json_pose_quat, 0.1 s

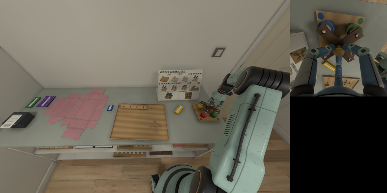R 460 -410 131, 0 -1 -100, -86 50 -1, 23, tips 0 -19 146, 17 10 146, -18 10 146. Base. Head -8 48. Camera 47 200 766, 67 -9 -74, -13 -99 0
{"arm": {"position": [0.460, -0.410, 0.131], "rotation": [0.001, 0.498, -0.867, 0.004], "gripper": 0.023, "thumb": [0.000, -0.019, 0.146], "index": [0.017, 0.010, 0.146], "middle": [-0.018, 0.010, 0.146]}, "base": [0.000, 0.000, 0.000], "head": [-0.132, 0.832]}

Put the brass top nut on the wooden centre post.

{"arm": {"position": [0.459, -0.410, 0.128], "rotation": [0.002, 0.521, -0.854, -0.002], "gripper": 0.009, "thumb": [0.000, -0.017, 0.145], "index": [0.015, 0.009, 0.145], "middle": [-0.016, 0.009, 0.145]}}
